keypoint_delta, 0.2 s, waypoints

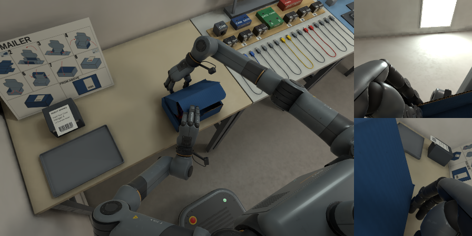R 67 867 547, 2 100 -9, -94 -1 -34, 42, tips 16 17 124, 26 76 124, 6 76 125, -13 40 66. L 120 766 390, 14 5 99, 4 100 -5, 0, tips 16 -39 122, 24 -52 125, 6 -54 126, -14 -43 56. Base. Camera 1791, 6 90 42, 100 -7 0

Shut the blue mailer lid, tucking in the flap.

R500500498504500501495500497t503500500i500500501r500500500 L498502503499504500499504501t505468484i499517492m500520489r500500500 B500500500
